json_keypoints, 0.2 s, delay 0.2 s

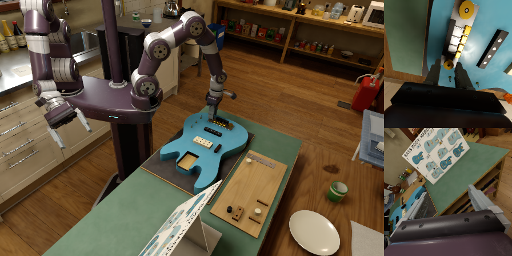R 377 43 1090, 48 72 -49, 64 -68 -37, 94. L -119 481 942, 0 -2 -100, 97 -25 1, 36. Base. Camera 965 549 1684, -78 -12 -61, -20 98 6
{"right": {"points": [319.3, -43.4, 1148.5, 341.0, 82.0, 1110.7, 413.6, 4.9, 1068.4]}, "left": {"points": [-119.1, 483.6, 1062.2, -92.0, 474.3, 942.4, -145.9, 488.5, 942.1]}, "base": [0.0, 0.0, 0.000]}

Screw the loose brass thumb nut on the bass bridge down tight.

{"right": {"points": [319.3, -43.3, 1148.5, 341.0, 82.2, 1110.6, 413.6, 5.1, 1068.4]}, "left": {"points": [-119.9, 483.2, 1062.4, -91.4, 484.8, 942.6, -146.7, 478.5, 942.3]}, "base": [0.0, 0.1, 0.000]}
